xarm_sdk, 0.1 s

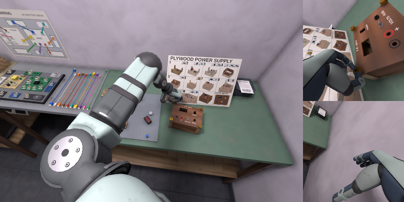R 332 -453 549, 0 0 -100, 100 0 0, 81, tips 13 -10 103, 18 89 104, 3 90 105, -11 90 102. L 580 306 85, 0 0 -100, -79 61 0, 5, tips 18 -27 90, 15 -51 92, 6 -38 52, -8 -36 47. Base. Head 43 52. Camera 109 51 763, 45 42 -79, 69 -73 0
right.set_servo_cartesian([331.9, -453.2, 549.5, -179.9, -0.1, 90.0])
right.set_gripper_position(850)
right.move_thumb(12.5, -10.3, 103.3)
right.move_index(17.8, 89.0, 104.3)
right.move_middle(3.3, 89.6, 105.3)
right.move_ring(-10.5, 89.9, 102.2)
left.set_servo_cartesian([579.6, 306.0, 84.8, 179.8, 0.1, -127.7])
left.set_gripper_position(51)
left.move_thumb(18.2, -27.3, 90.2)
left.move_index(14.8, -51.5, 92.0)
left.move_middle(5.7, -38.1, 52.4)
left.move_ring(-8.2, -35.9, 46.9)
base.move(0.0, 0.0, 0.0)
head.move(43.3, 51.9)

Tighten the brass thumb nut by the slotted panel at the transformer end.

right.set_servo_cartesian([331.9, -453.3, 549.4, -179.9, -0.1, 90.0])
left.set_servo_cartesian([579.3, 306.2, 83.9, 179.8, 0.1, -127.8])
left.set_gripper_position(0)
left.move_thumb(14.7, -45.3, 79.2)
left.move_index(19.3, -31.0, 76.5)
left.move_middle(5.8, -37.7, 52.8)
left.move_ring(-8.2, -36.0, 46.8)
